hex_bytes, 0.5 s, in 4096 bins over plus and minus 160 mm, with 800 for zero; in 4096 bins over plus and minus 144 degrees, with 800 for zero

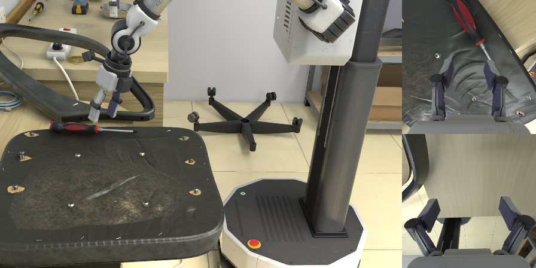R -274 528 1796, 0 100 0, -6 0 100, 96. L -219 613 1185, -29 96 1, 56 16 81, 53. Camera 767, 3 49 87, 100 -5 0

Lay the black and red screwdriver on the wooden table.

801802801800800800000B3B79997281885464F734
